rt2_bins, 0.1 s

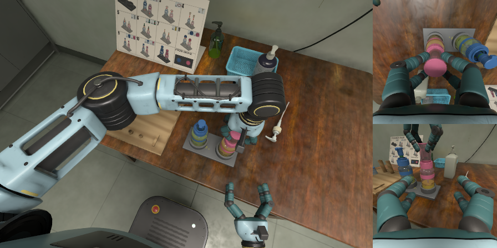R 325 -193 131, 94 33 -7, 33 -94 0, 82, tips 19 -49 131, 19 49 131, -19 49 131, -19 -49 131. L 455 -114 194, 3 0 -100, 1 100 0, 19, tips 19 18 129, 19 -17 130, -19 -16 129, -19 18 130. Base. Camera 211 -41 711, 39 14 -91, 36 -93 1

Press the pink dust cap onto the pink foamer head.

0 128 128 128 128 128 128 67 128 128 128 128 128 128 128 128 128 128 128 128 128 128 127 128 128 128 245 128 128 128 128 128 128 128 128 128 128 128 128 128 128 128
